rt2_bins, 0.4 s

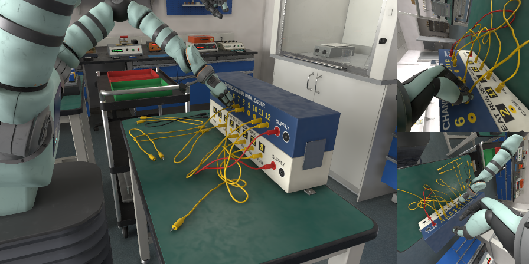R 500 -100 453, 46 -38 -80, 0 90 -43, 9, tips 13 24 104, 13 54 105, 5 37 63. L 624 91 161, 61 2 -79, -10 99 -5, 0, tips 15 -26 105, 15 -40 105, 5 -38 53. Base. Camera 218 -733 458, 31 87 -39, 94 -34 -1

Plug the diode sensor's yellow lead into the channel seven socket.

0 129 128 128 128 128 128 227 128 128 128 128 128 128 128 128 128 122 128 128 128 128 128 255 128 128 128 128 128 128 128 128 128 128 128 128
